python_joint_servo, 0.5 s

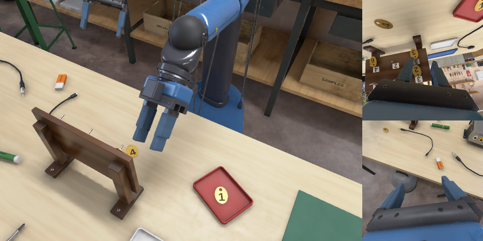R joints -22 -10 118 0 -62 160, 491 -51 111, 66 26 -71, 57 -79 24, 94. L joints 12 17 83 -1 -49 -22, 701 352 120, 76 18 -63, 3 95 31, 44. Torso joints 789. Base. Camera 918 618 574, -50 -42 -76, -64 77 0
right.servo_j([-0.382, -0.182, 2.056, -0.001, -1.088, 2.799])
right.gripper.move(0.094)
left.servo_j([0.211, 0.301, 1.455, -0.021, -0.861, -0.384])
left.gripper.move(0.044)
torso.move(0.789)
base.move(0.000, 0.000, 0.000)

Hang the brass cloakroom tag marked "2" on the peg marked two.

left.servo_j([0.177, 0.341, 1.398, -0.002, -0.834, -0.007])
left.gripper.move(0.045)
